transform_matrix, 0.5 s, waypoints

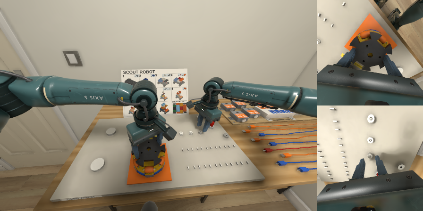R 486 -245 64, 0 -1 -100, 96 27 0, 30. L 359 13 100, 1 1 -100, -52 86 0, 81. Base. Head -4 32. Camera 119 -6 426, 84 -6 -53, -7 -100 0
right matrix: -0.266 0.964 0.003 0.486 0.964 0.266 -0.006 -0.245 -0.007 0.001 -1.000 0.064; gripper: 0.030
left matrix: -0.857 -0.515 0.011 0.359 -0.515 0.857 0.006 0.013 -0.012 0.000 -1.000 0.100; gripper: 0.081
base: 0.000 0.000 0.000
head: -0.069 0.561

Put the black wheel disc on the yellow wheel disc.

left matrix: -0.856 -0.516 0.011 0.359 -0.516 0.856 0.005 0.013 -0.012 -0.001 -1.000 0.094; gripper: 0.070
head: -0.067 0.564
